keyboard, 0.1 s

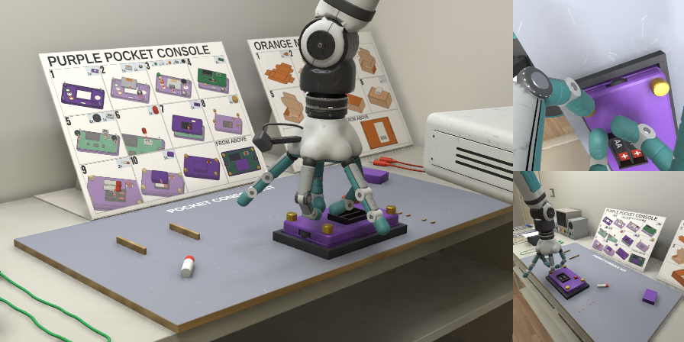R 103 357 1137, 0 100 0, 52 0 86, 23, tips 0 -20 132, 113 -37 129, 12 15 132, -12 16 132, -110 -36 131. Base. Camera 424, 1 25 97, 100 -2 0

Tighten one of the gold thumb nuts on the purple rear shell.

> a10 w10 q8 x1
